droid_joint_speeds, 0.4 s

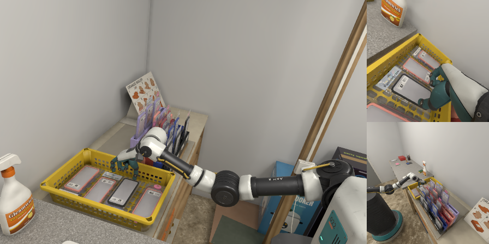R joints 60 7 54 4 -75 0, 710 -303 973, 0 0 -100, 100 -8 0, 51, tips 15 9 125, 21 42 63, 4 107 125, -10 38 59, -21 38 54. Torso joints 341. Base. Camera 433 460 1650, 9 -89 -45, -98 -16 13

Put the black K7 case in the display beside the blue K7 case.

[-0.15, -0.32, 0.05, -0.22, 0.12, 0.04, 0.48, 0.000, 0.000, 0.000, 0.000, 0.000, 0.000, 0.000, 0.000, 0.000, 0.000, 0.000, 0.000, 0.000, 0.000, 0.000, 0.000, 0.000, 0.000, 0.000]
